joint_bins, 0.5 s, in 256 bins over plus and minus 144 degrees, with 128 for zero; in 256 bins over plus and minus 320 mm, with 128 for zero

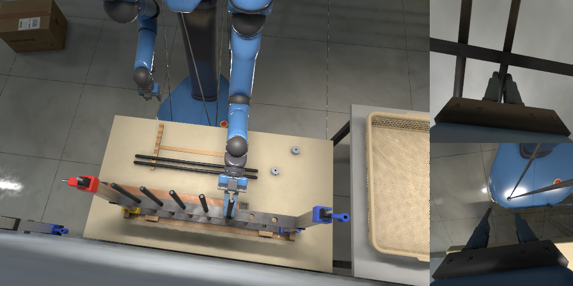R joints -5 -47 135 0 -92 0, 140 -209 638, -7 0 -100, -8 100 1, 54. L joints 2 15 115 2 -57 -2, 690 231 957, 96 0 -28, 0 100 0, 15. Torso joints 521. Base. Camera 820 217 2010, -33 -6 -94, -13 99 -2

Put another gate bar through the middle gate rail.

128 128 128 128 128 128 146 128 128 128 128 128 128 82 128 128 128 128
